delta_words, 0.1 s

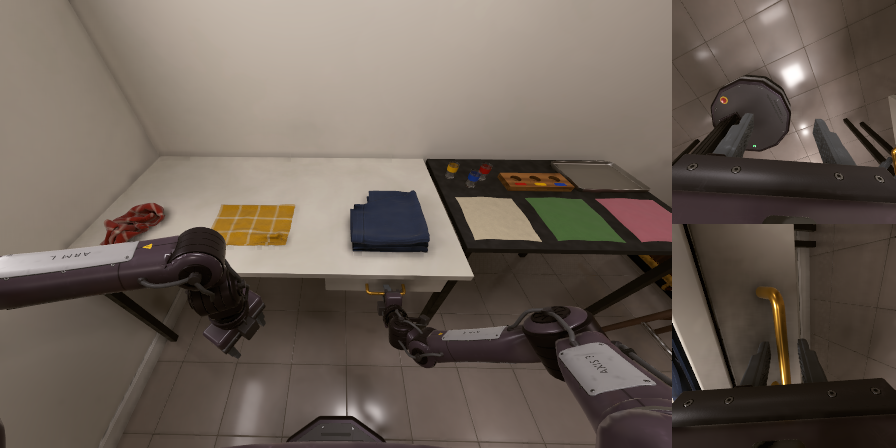R 177 784 419, 1 53 85, -1 85 -53, 31. L -200 576 199, 0 100 0, 50 1 87, 70. Base. Head 0 46. Camera 1497, 0 72 70, 100 0 0

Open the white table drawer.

R left 1 close 31 B500500500 E500501
